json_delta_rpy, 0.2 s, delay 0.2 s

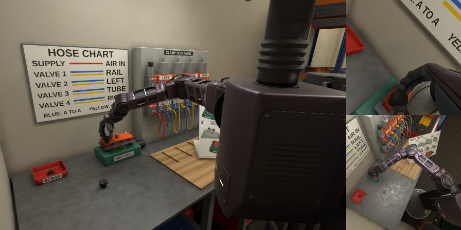R 529 -466 123, 2 2 -100, 85 -53 0, 24, tips 11 21 104, 20 57 105, 5 57 105, -8 33 51, -17 33 46. Base. Camera 203 325 497, 4 -95 -30, -100 -5 4

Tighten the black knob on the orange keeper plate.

{"arm": {"position": {"x": 0.1, "y": -0.1, "z": -1.0}, "rotation": {"roll": -0.2, "pitch": 0.1, "yaw": -20.3}, "grip": 0.12, "thumb": {"thumb_x": 1.4, "thumb_y": -0.4, "thumb_z": 0.1}, "ring": {"ring_x": 0.1, "ring_y": 0.9, "ring_z": -1.5}, "little": {"little_x": -0.4, "little_y": 1.0, "little_z": -0.5}}}
